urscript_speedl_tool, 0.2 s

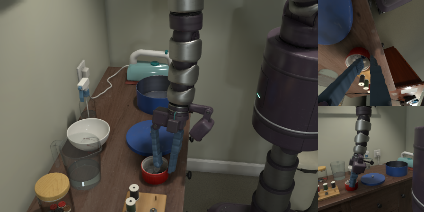R 32 731 764, -13 95 -27, 94 3 -34, 26. Camera 778, 0 55 84, 100 0 0

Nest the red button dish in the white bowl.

speedl(in_tool([0.002, -0.008, 0.065, 0.00, 0.00, 0.00]), a=5)
rq_move(198)
